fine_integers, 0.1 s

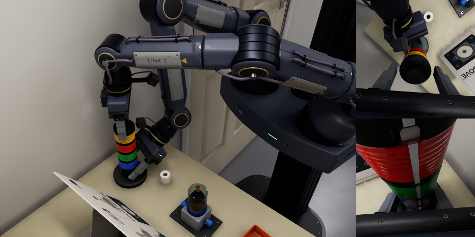R 551 -156 832, 76 -7 -64, -10 -100 0, 55. L 549 -156 1009, 0 0 -100, 54 84 0, 69. Base. Camera 822 477 1622, -44 -61 -66, -82 58 1
55123,-15609,83237,28060,-1346,13136,5486,54865,-15552,100863,-8912,-30110,8,6918,0,0,0

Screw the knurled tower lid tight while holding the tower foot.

55141,-15612,83148,28137,-1151,13137,8582,54860,-15540,100866,-9113,-30040,18,8185,-3,-1,0
